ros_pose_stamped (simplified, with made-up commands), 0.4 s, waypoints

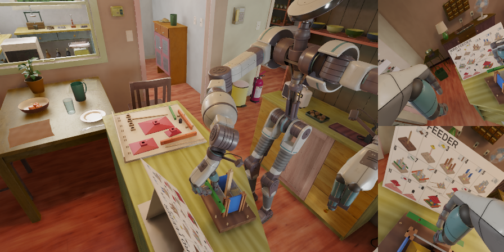R 764 305 118, -26 3 -96, 96 -12 -26, 8, tips 20 25 156, 29 52 143, 8 55 142. L 579 633 346, 0 0 -100, -98 -20 0, 15, tips 21 -33 153, 23 -83 155, 8 -54 93. Base. Camera 1108 766 822, -40 -72 -56, -88 47 2
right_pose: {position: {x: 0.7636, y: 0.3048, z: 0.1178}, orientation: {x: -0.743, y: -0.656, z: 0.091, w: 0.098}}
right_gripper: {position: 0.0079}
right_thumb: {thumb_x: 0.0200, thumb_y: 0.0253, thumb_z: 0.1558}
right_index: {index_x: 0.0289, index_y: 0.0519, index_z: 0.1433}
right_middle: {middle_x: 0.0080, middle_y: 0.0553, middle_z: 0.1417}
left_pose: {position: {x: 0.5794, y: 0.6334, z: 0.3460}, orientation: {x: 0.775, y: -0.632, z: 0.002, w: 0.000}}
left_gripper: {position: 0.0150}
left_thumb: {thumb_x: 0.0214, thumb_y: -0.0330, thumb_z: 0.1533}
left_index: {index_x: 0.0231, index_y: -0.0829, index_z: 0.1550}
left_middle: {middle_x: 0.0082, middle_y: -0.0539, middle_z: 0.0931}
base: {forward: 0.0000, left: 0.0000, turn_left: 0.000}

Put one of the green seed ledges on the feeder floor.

right_pose: {position: {x: 0.7637, y: 0.3028, z: 0.0629}, orientation: {x: -0.743, y: -0.656, z: 0.085, w: 0.099}}
right_gripper: {position: 0.0000}
right_thumb: {thumb_x: 0.0210, thumb_y: 0.0386, thumb_z: 0.1543}
right_index: {index_x: 0.0290, index_y: 0.0462, index_z: 0.1399}
right_middle: {middle_x: 0.0073, middle_y: 0.0528, middle_z: 0.1399}
left_pose: {position: {x: 0.5796, y: 0.6326, z: 0.3474}, orientation: {x: 0.775, y: -0.632, z: 0.002, w: 0.000}}
left_gripper: {position: 0.0146}
left_thumb: {thumb_x: 0.0213, thumb_y: -0.0334, thumb_z: 0.1533}
left_index: {index_x: 0.0228, index_y: -0.0819, index_z: 0.1549}
left_middle: {middle_x: 0.0081, middle_y: -0.0540, middle_z: 0.0933}
base: {forward: -0.0001, left: 0.0000, turn_left: 0.000}
